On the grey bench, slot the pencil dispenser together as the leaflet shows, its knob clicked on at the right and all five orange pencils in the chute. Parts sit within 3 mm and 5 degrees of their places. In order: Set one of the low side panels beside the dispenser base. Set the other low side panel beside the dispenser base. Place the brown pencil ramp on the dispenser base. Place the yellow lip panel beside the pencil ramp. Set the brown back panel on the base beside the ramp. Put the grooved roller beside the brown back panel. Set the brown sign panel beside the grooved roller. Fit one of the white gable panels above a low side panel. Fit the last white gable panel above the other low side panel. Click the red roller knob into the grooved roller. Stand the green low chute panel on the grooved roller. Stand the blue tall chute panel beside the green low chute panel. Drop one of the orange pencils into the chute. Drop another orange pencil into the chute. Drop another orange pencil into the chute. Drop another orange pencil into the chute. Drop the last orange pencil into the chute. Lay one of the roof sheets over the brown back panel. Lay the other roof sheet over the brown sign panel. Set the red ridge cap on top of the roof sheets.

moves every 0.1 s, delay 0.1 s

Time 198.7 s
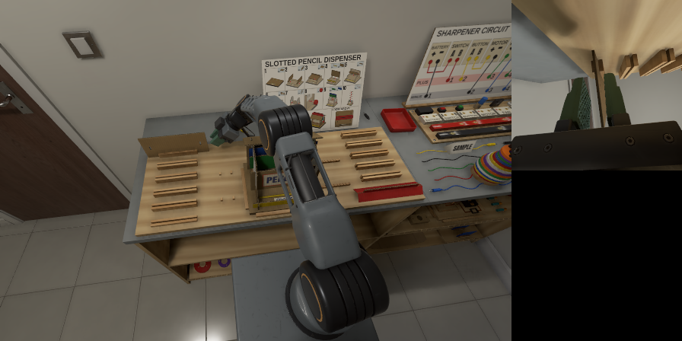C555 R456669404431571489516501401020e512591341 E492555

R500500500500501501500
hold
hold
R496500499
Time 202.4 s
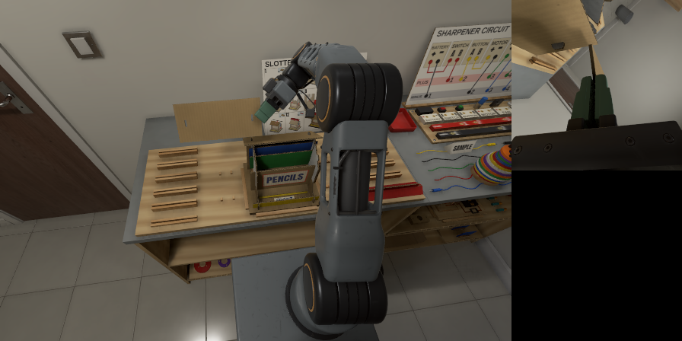C555 R503616376436560453508443418003e534556322 E492555

R555500474490500498500
R555501474490500498500
R553504474489500498500
R550509476489499499500
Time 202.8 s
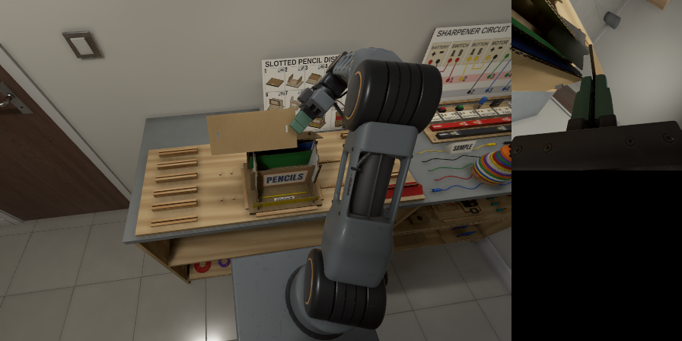C555 R526616365437555445505432427003e543553318 E492555

R545519479490499499500
R539529482491500498500
R529533487492500498500
R520532492494500499500
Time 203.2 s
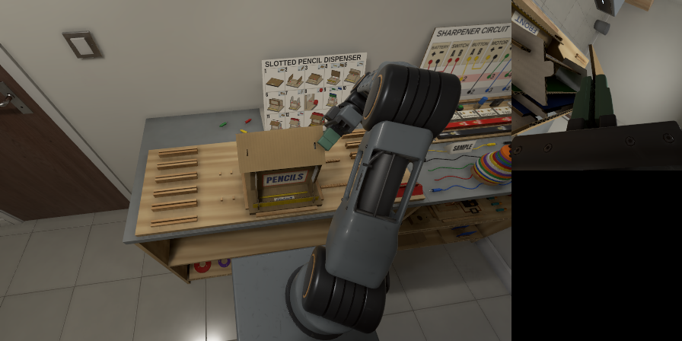C555 R545625357438547437502421438003e552557320 E492555

R511524497
R505514500498500500500
R502506501
R500502500
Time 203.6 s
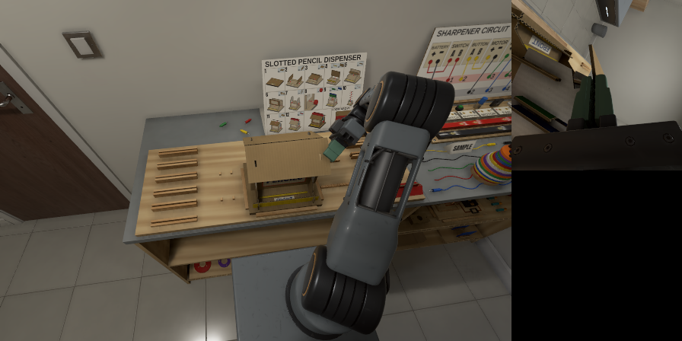C555 R549633356438544435502418442003e556562324 E492555

hold
hold
hold
R500502501
R500504501
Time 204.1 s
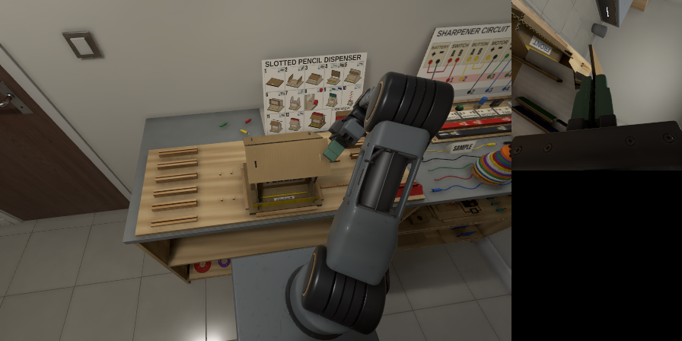C555 R549633356438544435502418442003e556563324 E492555

R499504502
R500503502
R501502502
R503502502
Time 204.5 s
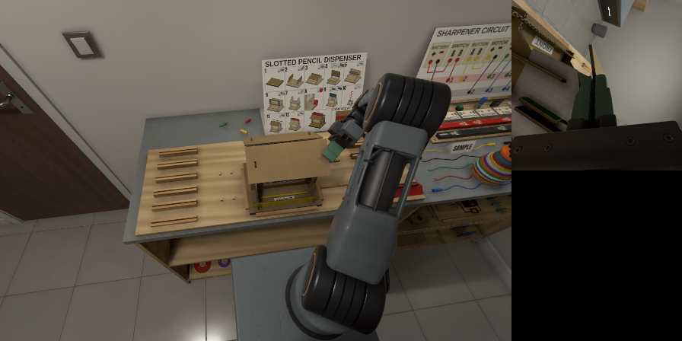C555 R549635357438544435502418442003e556564326 E492555

R503502502
R503502502
R502502502
R501503502
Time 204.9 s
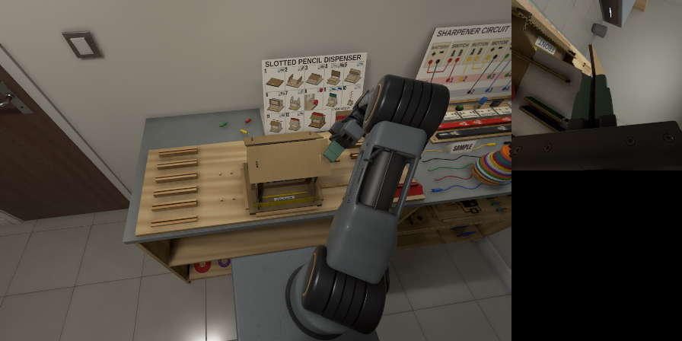C555 R550636357438544435503418442003e557565326 E492555

R500503502501500499500
R499503502
R498502501
R497502501
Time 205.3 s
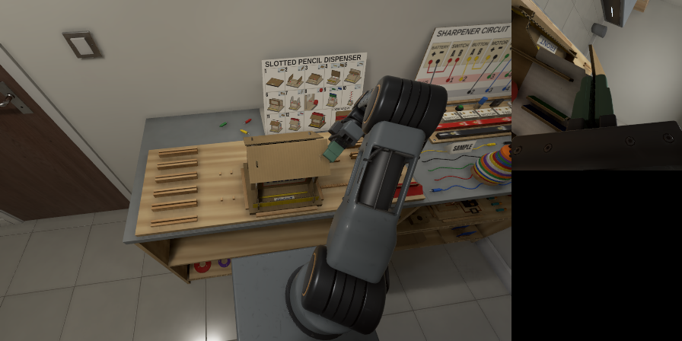C555 R550637358438544435503419442003e557566327 E492555

R496501500
R496501500
R497501500500500499500
R497500500
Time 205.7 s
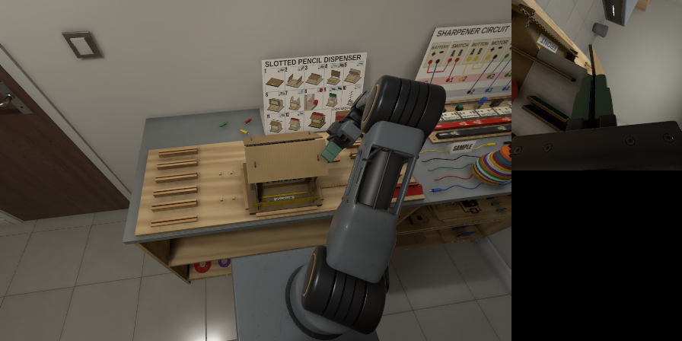C555 R548637358438545435502419442003e556566327 E492555

R498501500
R499502501500500500500
R501503502500499501500
R502504502500499501500
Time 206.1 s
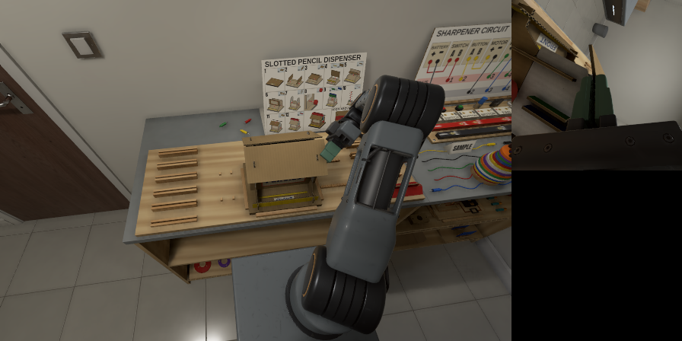C555 R548637359438544435503419442003e556566327 E492555

R502504502499499501500
R501505503499499501500
R501506503500499501500
R500507503500499500500
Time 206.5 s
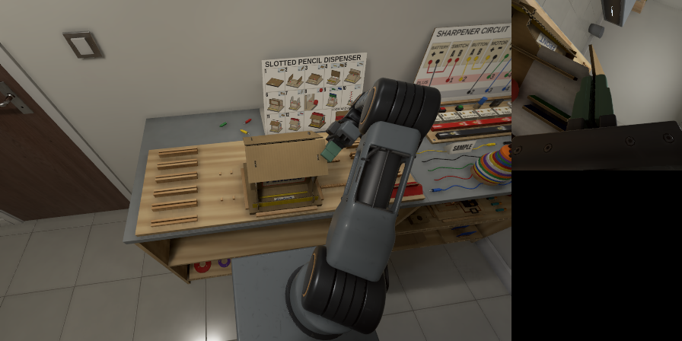C555 R549638360438542433507418443003e557568329 E492555

hold
hold
R500501500500500500510
hold
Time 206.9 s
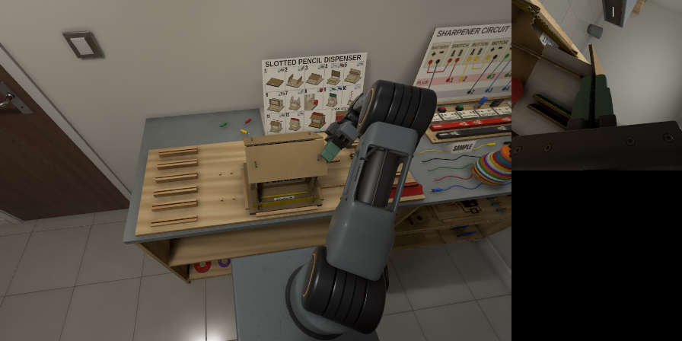C555 R549639360439541433507418443003e557570330 E492555

hold
hold
R501499500
R504499501
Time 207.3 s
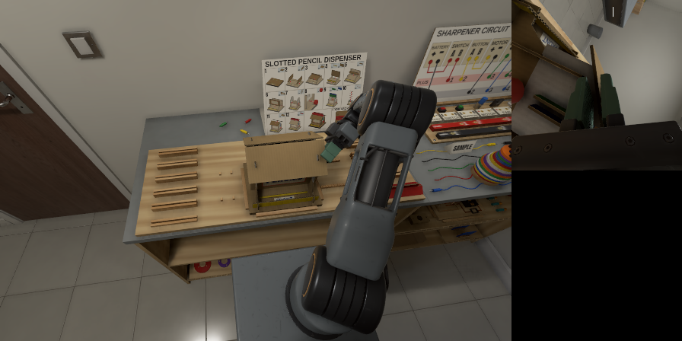C555 R549640360438541433508418443013e557570330 E492555

R509500501501500500507
R519504501503499498500
R529508500506497496500
R539514499512495493500
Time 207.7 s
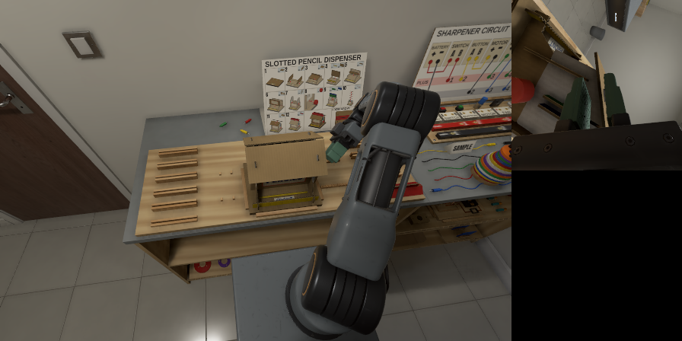C555 R555641361440545434506420440020e559570330 E492555

R545519497518493489500
R549523496522492486500
R551526495524491485500
R552527495525490485500
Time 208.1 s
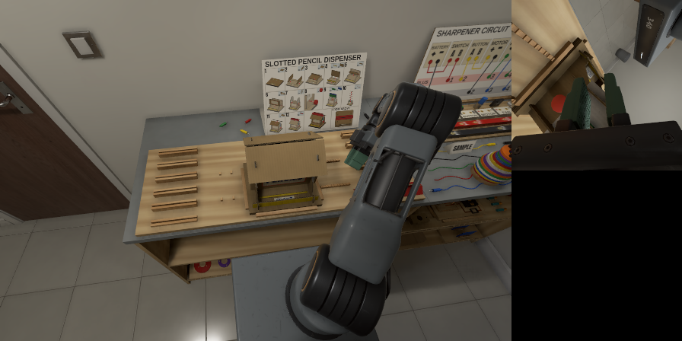C555 R575650359456570444502439421020e564569326 E492555

R552526496525490485500
R553525497525490484500
R553525497525490484500
R549523497524490485500
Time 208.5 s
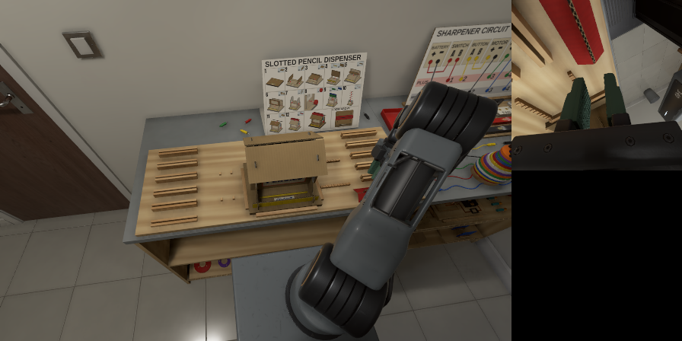C555 R598661358481594470505471404020e569564319 E492555

R543520498522491486500
R532514499516494489500
R521509499510496493500
R510505500506498496500
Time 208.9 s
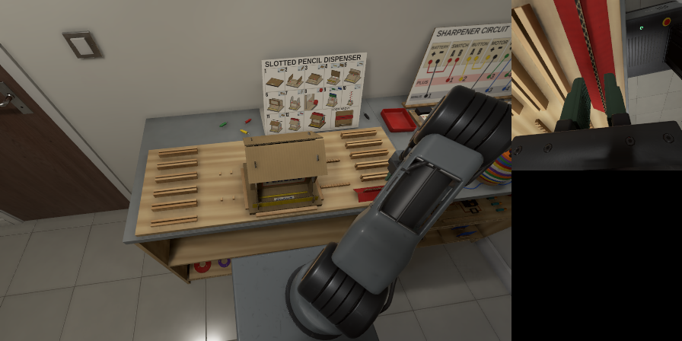C555 R614669357499600496513496401020e574562313 E492555

hold
R500500500
hold
hold
R500503500
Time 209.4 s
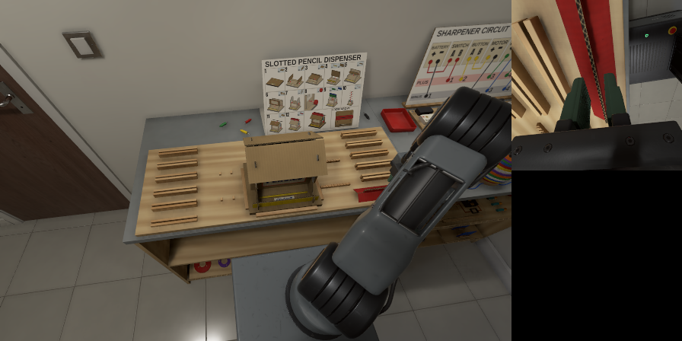C555 R616669357501600500514499401020e575562312 E492555

R500508500
R500514501
R499517501500500500480
R499515501
